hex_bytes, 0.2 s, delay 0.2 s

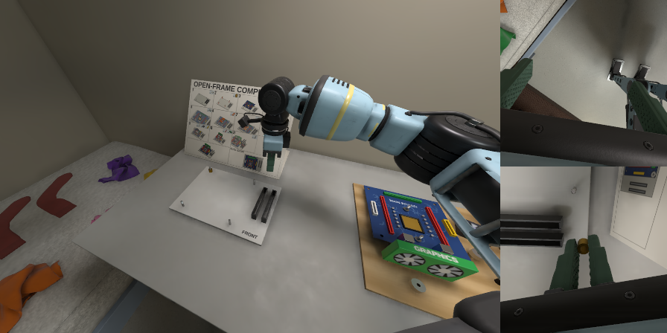R 63 337 391, 0 100 -1, 13 1 99, 13. L -491 336 53, 0 100 -1, 99 0 17, 110. Base. Camera 438, 0 66 75, 100 0 0

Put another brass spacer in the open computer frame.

8987F68A1800800800E95800800800800800800000800800800
